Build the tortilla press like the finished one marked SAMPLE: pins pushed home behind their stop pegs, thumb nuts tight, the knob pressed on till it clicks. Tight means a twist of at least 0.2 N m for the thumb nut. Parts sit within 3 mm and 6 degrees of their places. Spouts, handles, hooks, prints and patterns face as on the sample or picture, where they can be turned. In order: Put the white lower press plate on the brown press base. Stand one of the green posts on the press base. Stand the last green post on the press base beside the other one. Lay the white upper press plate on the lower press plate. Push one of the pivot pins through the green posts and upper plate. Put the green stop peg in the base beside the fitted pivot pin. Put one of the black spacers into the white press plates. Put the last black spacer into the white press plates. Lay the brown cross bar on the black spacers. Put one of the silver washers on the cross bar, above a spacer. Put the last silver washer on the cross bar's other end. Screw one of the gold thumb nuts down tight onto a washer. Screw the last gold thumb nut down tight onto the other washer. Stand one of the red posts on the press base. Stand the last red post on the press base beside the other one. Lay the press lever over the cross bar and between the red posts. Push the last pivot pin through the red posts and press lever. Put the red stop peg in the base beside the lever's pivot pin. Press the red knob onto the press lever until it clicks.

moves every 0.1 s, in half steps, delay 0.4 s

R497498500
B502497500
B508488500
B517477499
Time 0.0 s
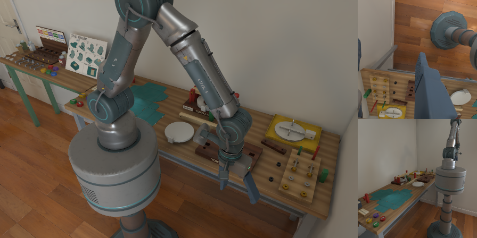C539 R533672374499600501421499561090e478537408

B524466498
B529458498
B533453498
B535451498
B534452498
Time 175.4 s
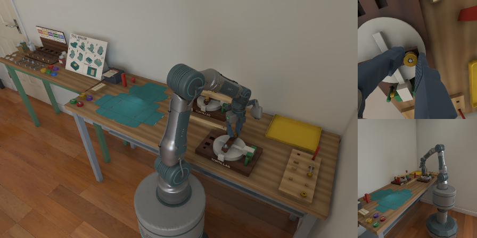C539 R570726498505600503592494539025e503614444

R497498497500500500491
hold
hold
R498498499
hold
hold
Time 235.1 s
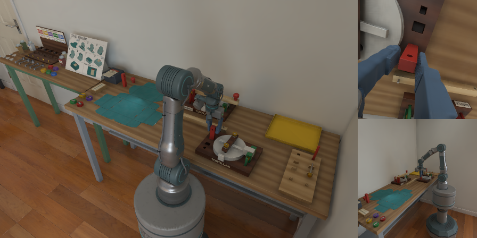C539 R537728508499600501416499554026e494612440

hold
R499498498
hold
R499492498
R497480499
R497462499
R497446499
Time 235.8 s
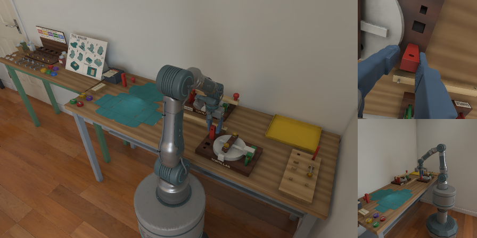C539 R537728509499600501416499554034e494612440

R499442498
R499452498
R499468498
R499486498
hold
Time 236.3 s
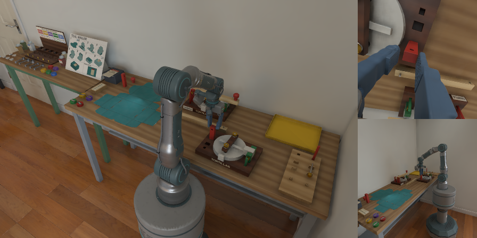C539 R537719509499600501416499554034e491612437

hold
hold
B500502500
B499509500
B497519500
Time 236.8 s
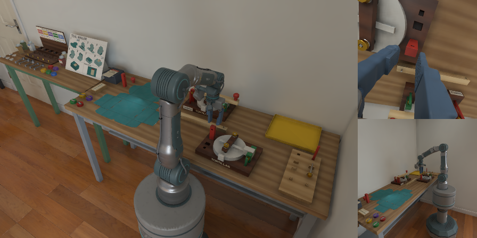C539 R537713509499600501416499554034e490612435

B496530500
B496539500
B495547501
B493554501
B492559500
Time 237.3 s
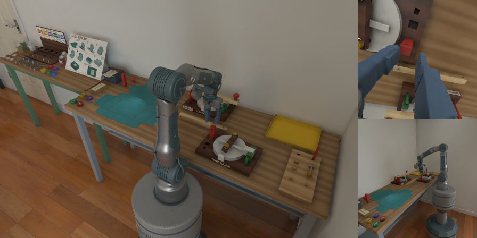C539 R532713511499600501416499554034e486612437

B492563500
B492566501
B492567501
B492567500
B492565500
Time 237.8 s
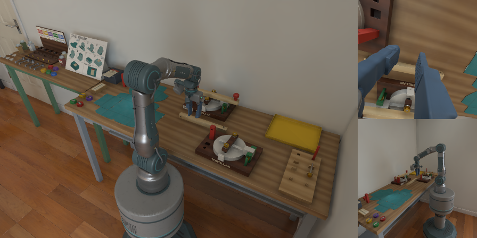C539 R504713528499600501416499554034e458612454

B493561501
B493555501
B494549500
B495541500
B496532500
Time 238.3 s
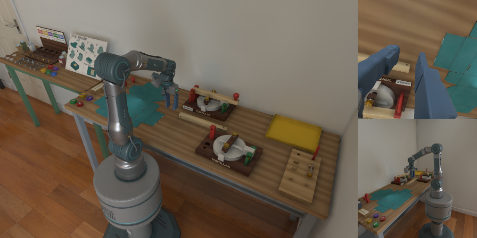C539 R473713547499600501416499554034e427612473

B497522500
B499513500
hold
R501498497
hold
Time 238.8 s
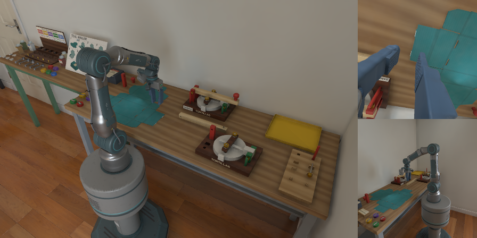C539 R456713558499600500416499554034e410612484

hold
hold
hold
R492490510500494500503
R482484524500488500500
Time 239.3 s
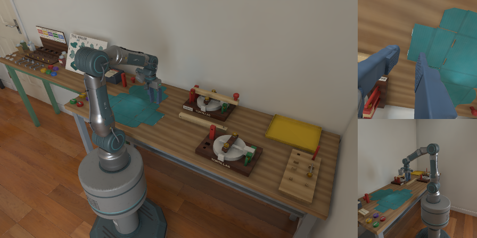C539 R455713559499600501416499554034e409612484

R466488547500476500500
R452494568500466500500
R444498583500460500500
R440498589500456500500
R437500589501456502500
R437500589502456501500
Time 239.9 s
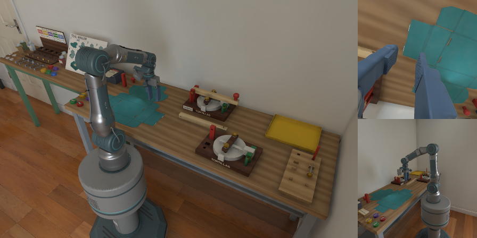C539 R450711566499600500409499542037e410612489

R439500588502456502500
R438502589502456502500
R439506589502456502500
R439506589502454500500
R439506589502454500500
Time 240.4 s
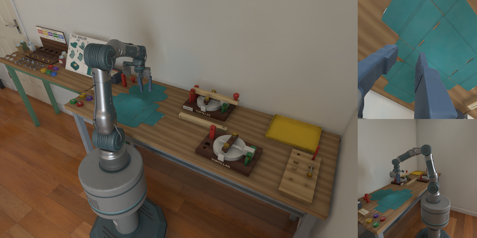C539 R434712590500600500400500503037e412615506

R441506587502456501500
R442508587502456501500
R442508587502456501500
R440506588502456501500
R440504587502456501500
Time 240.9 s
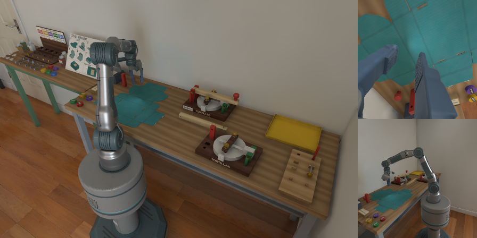C539 R417714615500600499408500461037e410623527

R442502587502456501500
R442502586501458501500
R444500582500460500500
R449500575502462499500
R465510553503472501500
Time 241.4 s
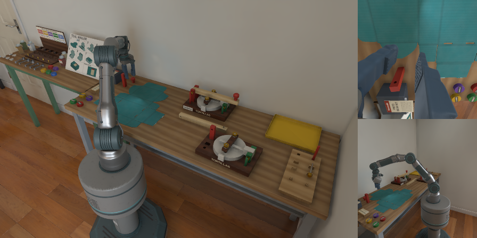C539 R401716640500600499432499427037e403637548

R481518528503486501500
R495510509503494501500
hold
hold
hold
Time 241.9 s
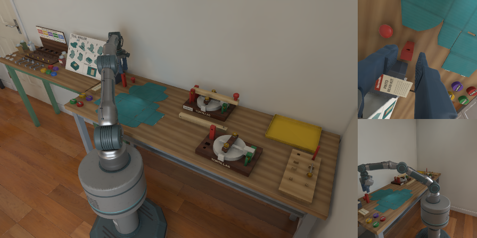C539 R388718658500600499458499409037e398655564

hold
hold
hold
R502496495
hold
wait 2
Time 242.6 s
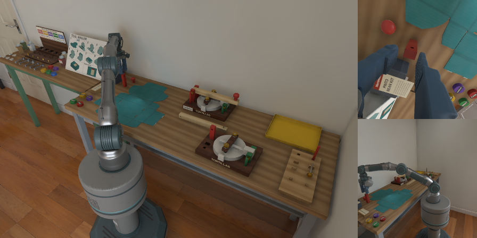C539 R387719660500600500460500408037e398657565

R499504498500502500500
R500514500
R500524500
R501530497
R500532496
R501528497500500500500
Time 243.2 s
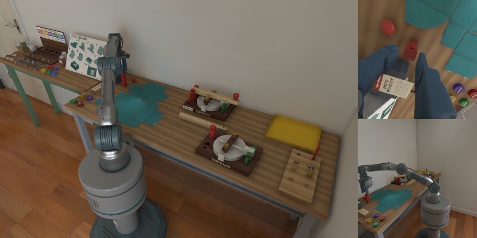C539 R388720660500600500460500409037e398657565

R502520499
R503514501
hold
R501498497
R501496497500500500463
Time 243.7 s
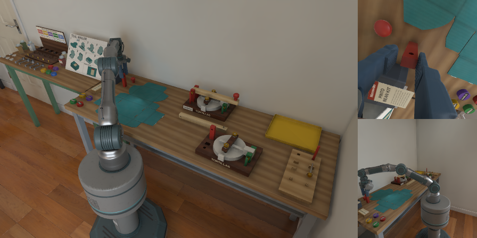C539 R388729660500600499459499409037e398659566

hold
hold
hold
hold
hold
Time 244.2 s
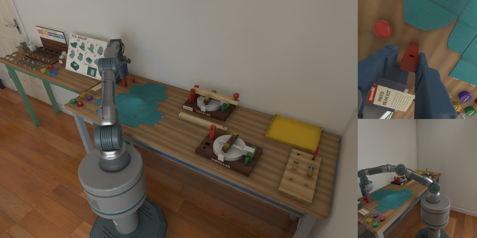C539 R388730661500600499459499409029e398659567

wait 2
R502480495
R505464491500502500500
R524464470500508500500
R544478447500516500500
R559486429501520502500
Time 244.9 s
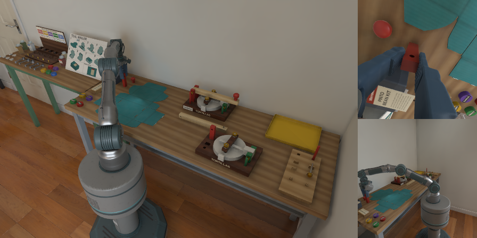C539 R388729661500600499459499409024e398659566

R565492421500522500500
R568494417500524500500
R569494418499524498500
R569492417497524500500
R568492417497524500500
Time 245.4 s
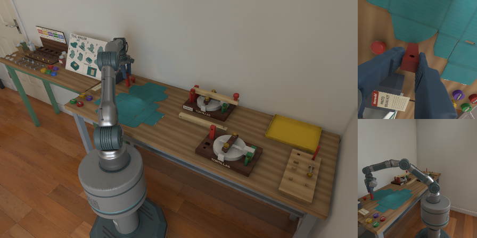C539 R398724649499600500448499414024e402646557

R569492417500524500500
R569492419500524500500
R568492418499524499500
R567492418499524499500
R568492419498524499500
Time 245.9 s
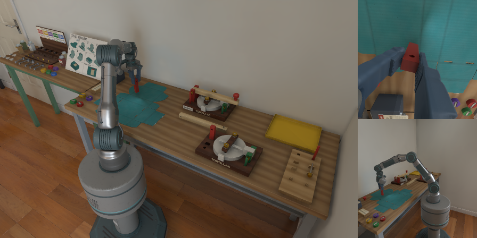C539 R417723627499600500430499428024e410630539

R569492419498524499500
R570492419498522499500
R568492417498524499500
R568492416498524499500
R568492419499524497500
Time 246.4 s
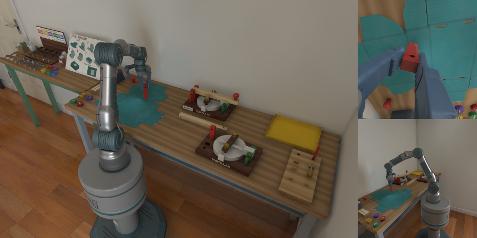C539 R437722604499600500414499448024e416620519

R569492420499524497500
R569492419498524499500
R571492418500524500500
R570492417499524498500
R569492419498524498500
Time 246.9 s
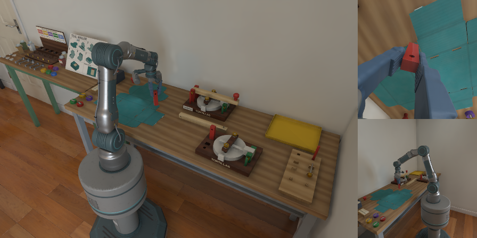C539 R454721584499600500406499467024e418616507

R569492421498522498500
R569494420498522500500
R567492419498524500500
R569492419498524498500
R569492417498524498500
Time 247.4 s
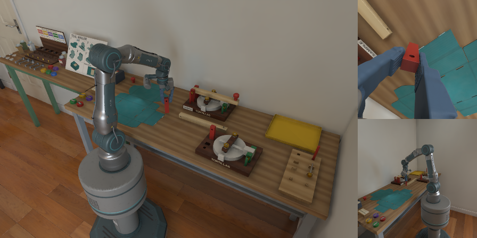C539 R475719560499600501400499491024e419614495

R570492418498524498500
R568494421498524498500
R569494421498524498500
R570492419498524498500
R569492419498524499500
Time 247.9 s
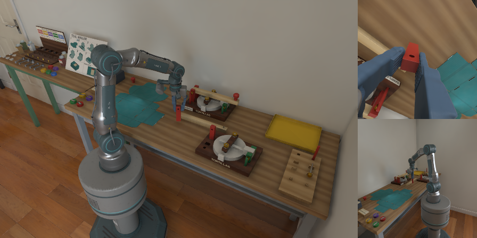C539 R494718538498600501401498514024e422614491

R568494419498524499500
R569494419499524498500
R569494420499522498500
R566496424497522497500
R560500432496520497500
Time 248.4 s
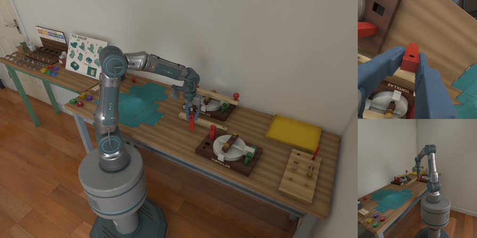C539 R510717519498600501406498534024e428614489

R540510453499514498500
R522520475499508498500
R508514490
hold
hold
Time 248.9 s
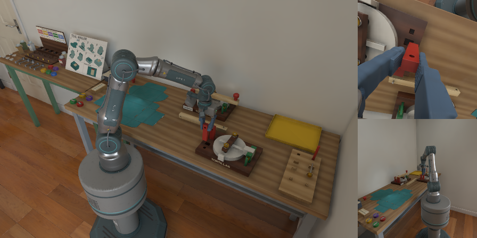C539 R528717499499600500415499553024e439617486

hold
hold
hold
R497498502
R495498503
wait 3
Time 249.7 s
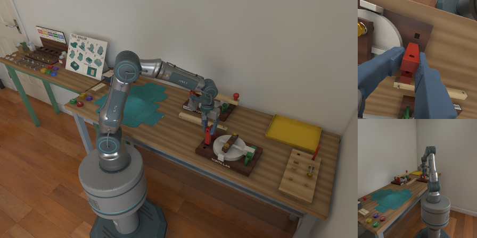C539 R530720497499600500416500554024e443619485

R498502501
R500506504
R500510504501502502500
R499510503
R498510501
R496512501
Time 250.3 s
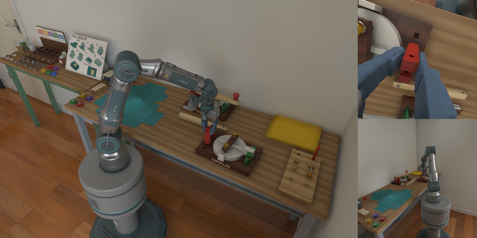C539 R529720497500600500416500554024e443619486

R496516501
R497524499
R497528499
R497528499
R497530499
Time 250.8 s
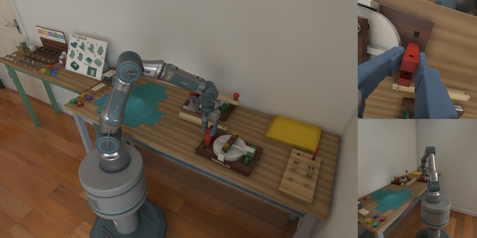C539 R530724498499600500417499555024e445619486

R497528499
R497522499
hold
hold
R497510499501500502510
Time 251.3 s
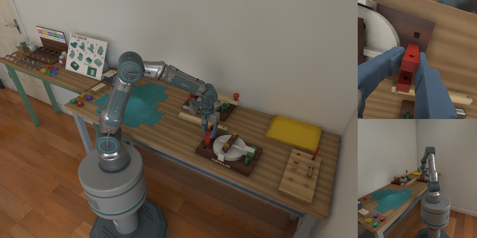C539 R530727498499600500417499555024e446620486

R497502499500500500500
R497500499
hold
hold
R494494499500500500492
hold
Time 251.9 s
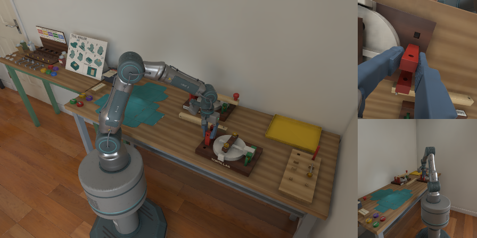C539 R530728498500600500417500555034e446620486

hold
hold
hold
hold
hold
R497498499500500500473
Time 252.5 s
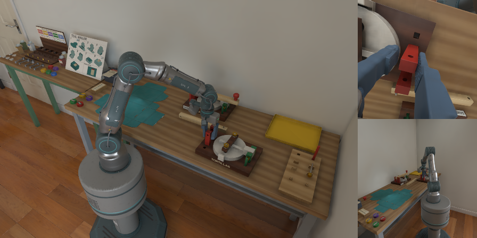C539 R530728498499600500417500555034e446620486

hold
hold
hold
hold
hold
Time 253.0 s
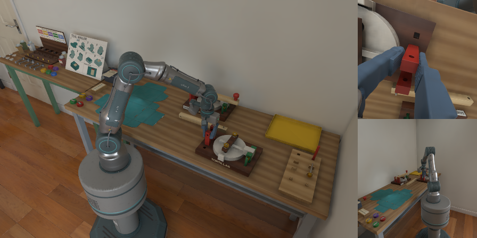C539 R530728498499600500417499555025e446620486

R496498501499500498510
hold
hold
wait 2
R500498500500500500491
hold
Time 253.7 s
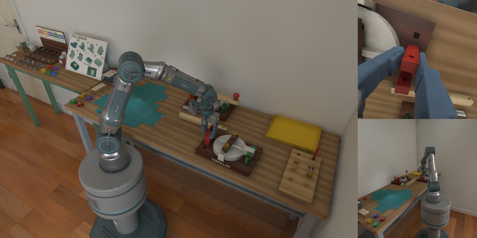C539 R530728498500600499417500555031e446620486

hold
R497496499
hold
hold
hold
R497498499502500499508
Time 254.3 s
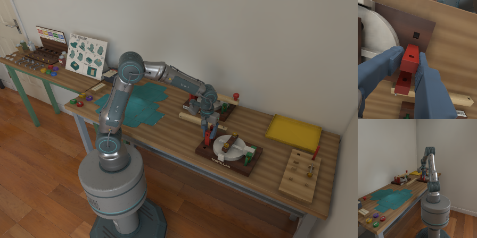C539 R530728498499600499417500555026e446620486

hold
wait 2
R497488499
R496474501
R496456501
R496440501
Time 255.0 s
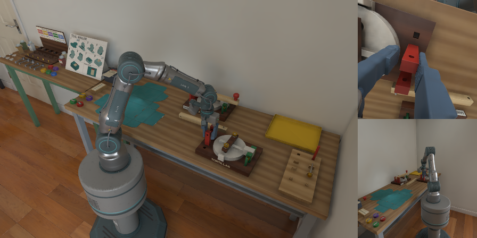C539 R530728498500600500417500555034e446620486

R492440513500490500505
R482456538498470501500
R476478560498454501500
R471498569500444500500
R468516571500440500500
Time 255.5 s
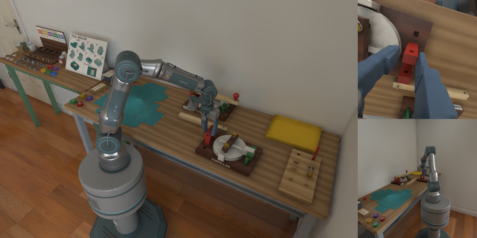C539 R530720498500600500417500555034e442619486

R468528573500438500500
R467536576502438502500
R467538575502440502500
R468538574502440500500
R469536575502438500500
